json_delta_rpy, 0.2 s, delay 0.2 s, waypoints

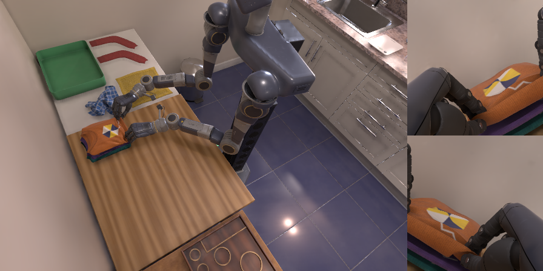R 585 -156 869, 52 40 -75, 72 27 64, 2, tips 18 35 125, 21 52 126, 8 52 127, -12 47 121, -27 49 109. L 554 -33 869, 65 -12 -75, -76 -8 -64, 2, tips 14 -36 125, 22 -52 126, 5 -53 127, -13 -49 122, -28 -50 109. Base. Camera 513 694 1945, -25 -49 -84, -94 31 10

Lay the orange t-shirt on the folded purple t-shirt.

{"right": {"position": {"x": 0.7, "y": -0.5, "z": 0.6}, "rotation": {"roll": -0.1, "pitch": 0.5, "yaw": 0.1}, "grip": 0.36, "thumb": {"thumb_x": -3.5, "thumb_y": -15.4, "thumb_z": 0.1}, "index": {"index_x": -0.4, "index_y": 21.3, "index_z": -0.4}, "middle": {"middle_x": -4.2, "middle_y": 17.6, "middle_z": -2.5}, "ring": {"ring_x": -0.2, "ring_y": 24.4, "ring_z": 0.6}, "little": {"little_x": -0.8, "little_y": 22.1, "little_z": -0.1}}, "left": {"position": {"x": -0.3, "y": 0.6, "z": -0.5}, "rotation": {"roll": 0.0, "pitch": 0.5, "yaw": 0.0}, "grip": 0.37, "thumb": {"thumb_x": 1.3, "thumb_y": 16.9, "thumb_z": -0.4}, "index": {"index_x": -1.0, "index_y": -20.8, "index_z": 0.0}, "middle": {"middle_x": -1.7, "middle_y": -20.4, "middle_z": -2.1}, "ring": {"ring_x": 0.2, "ring_y": -23.4, "ring_z": -0.5}, "little": {"little_x": -0.3, "little_y": -22.0, "little_z": 0.6}}, "base": {"forward": -0.3, "left": 0.4, "turn_left": 0.0}}
